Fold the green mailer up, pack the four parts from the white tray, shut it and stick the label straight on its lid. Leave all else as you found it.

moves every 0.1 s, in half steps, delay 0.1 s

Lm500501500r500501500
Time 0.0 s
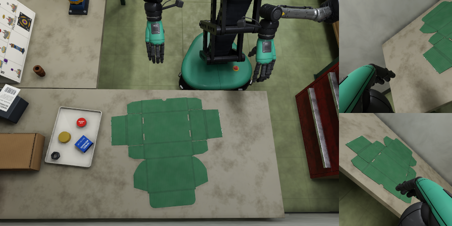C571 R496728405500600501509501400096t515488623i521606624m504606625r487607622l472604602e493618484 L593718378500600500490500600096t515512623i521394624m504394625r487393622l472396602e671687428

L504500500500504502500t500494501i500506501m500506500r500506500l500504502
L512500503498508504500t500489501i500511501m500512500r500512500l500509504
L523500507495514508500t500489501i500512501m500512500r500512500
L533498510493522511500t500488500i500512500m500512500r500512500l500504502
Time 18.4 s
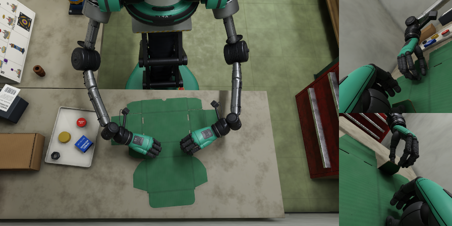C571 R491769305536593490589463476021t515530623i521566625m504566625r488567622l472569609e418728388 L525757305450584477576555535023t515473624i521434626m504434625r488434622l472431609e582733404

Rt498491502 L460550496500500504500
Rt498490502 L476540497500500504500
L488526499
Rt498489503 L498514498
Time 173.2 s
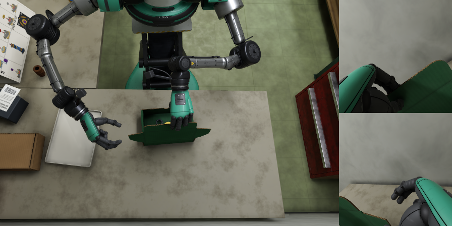C571 R459719306582557502505496400049t515515625i524578625m506579626r490540566l479539560e382703406 L513710312502591459495541591000t516462623i525449625m508450624r490460562l479461556e582710386

L501512510472500499500
L501516512468500499500t504470485i497519491r500499497l500500498
L501518512466500496500
L499520512464500496500r500499498l500499498
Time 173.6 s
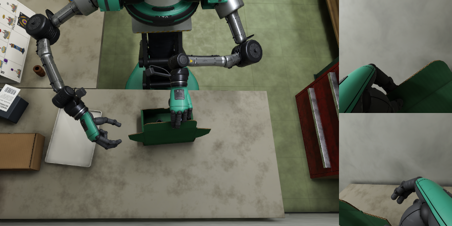C571 R459719307582557502505496400049t515515625i524578625m506579626r490540566l479539560e382703406 L512711313503582443496558582000t515461623i522449625m507449625r490460559l479460554e586713390

L499522510464500498500e518520524
L499522510464500498500i495518491r499499498
L499524510466500496500
L499524510466500496500
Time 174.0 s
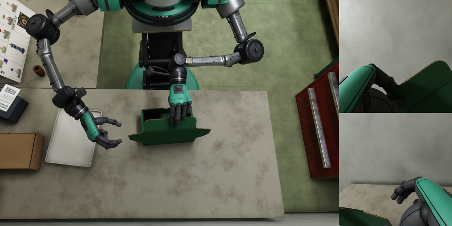C571 R459719307582557502505496400049t515515625i524578625m506579626r490540566l479539560e382703406 L512712316504564423496577564000t515461623i524449625m507449625r490459557l478459552e590718395

L499524510464500498500i496519491m498516491r500498499l500499499
L501526510464500498500
L501528510466500498500e500514514
L499530510466500496500
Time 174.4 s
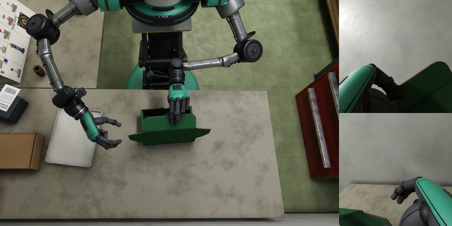C571 R459719307582557502505496400049t515515625i524578625m506579626r490540566l479539560e382703406 L512714318504542409497591542000t515461623i523449626m506449625r490457556l478458551e591722399

L499530508470500497500
L499528508478500498500
L500522504486500498500
hold
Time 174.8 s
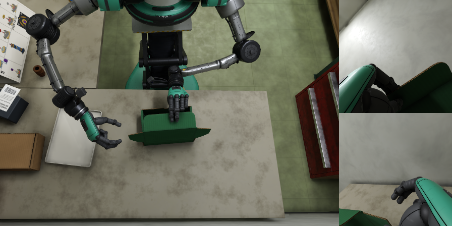C571 R459719307582557502505496400049t515515625i524578625m506579626r490540566l479539560e382703406 L511717321505520402499598520000t515461623i524449626m505449625r490457556l478458551e590725401

L500512496
hold
Lt504471486
Rt500502500i500498500m500497500 Lt503477490i496515493m500514492
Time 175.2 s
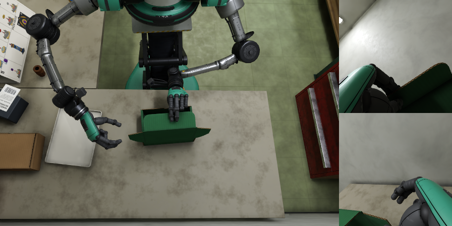C571 R459719307582557502505496400049t515515625i524578625m506579626r490540566l479539560e382703406 L511717321505518402499598518000t515461623i524449626m505449625r490457556l478458551e589725401

Rt500505500i500495500m500494500 Lt501491497i498506498m500505498
Lt500500499i500499500m500499500
Rt500505500i500495500m500494500 Lt500501500i499498500
Rt500505500i500495500m500495500 Lt500502500i500498500m500499500
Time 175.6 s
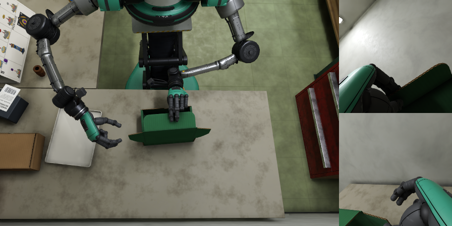C571 R459719307582557502505496400041t515518625i524575625m506574626r490540566l479539560e382703406 L511717321505518402499598518000t515462623i524448626m505448625r490457556l478458551e589725401

Ri500495500 Lt500503500i499499499m500499499
Rt500501500i500499500 Lt500505500i500496499m500496499r500501501l500500501
Rt500506499i500497500m500496499r500501499l500500499 Lt500511501i499489499m500489499r500502504l501502503
Rt500502500i500499500m500499500r500501500l500499500 Lt500512501i499484498m501485498r500501503l501503504
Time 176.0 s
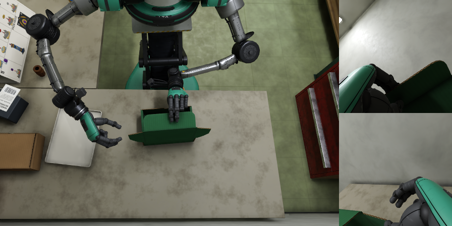C571 R459719307582557502505496400032t515523625i524569625m506569626r490540566l479539560e382703406 L511718321505518402499598518007t515465623i524442626m505443626r490457556l478458551e589725401

Rt500506499i500497500m500498499r500500499l500500499 Lt500508501i499486498m502486498r500502507l500501503
Rt500499500i500501500m500502500r500500501l500500501 Li499491498m501494499r500501505l500501502
Ri500501500 Lm500501501r500500504l500500502
Li499500500r500500502
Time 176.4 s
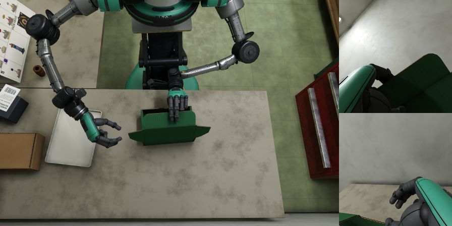C571 R459719306582557502505496400025t515527624i524568625m506567625r490540566l479539559e382703406 L511719320505519402499598519034t515475624i523426624m506427624r490460563l478460555e589725401

Li500502501m500503501r500500502l500500502
Rl500500499 Li500503501
Li500504501r500500502l500500502
Li500505501
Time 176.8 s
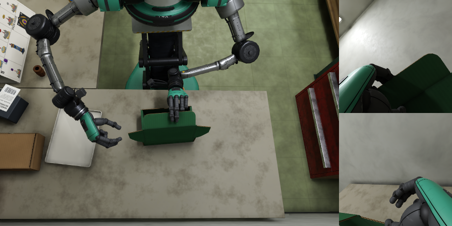C571 R459719306582557502505496400029t515525624i524569625m506569625r490540567l479539560e382703406 L511718320505519402499598519032t515475624i523425625m506431625r490459565l478460557e589725401

Li501506501
Li501506500l501500501
hold
Li500505499
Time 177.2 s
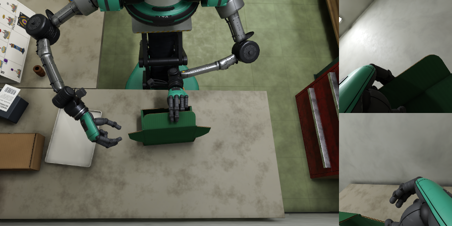C571 R459719307582557502505496400029t515525624i524569625m506569625r490540567l479539559e382703406 L511718320505519402499598519030t515475624i524430626m506431625r490459566l478460559e589725401

L500498500506500501500l500501501
L500494500514500502500
L500488498522500500500
L500482500530500501500
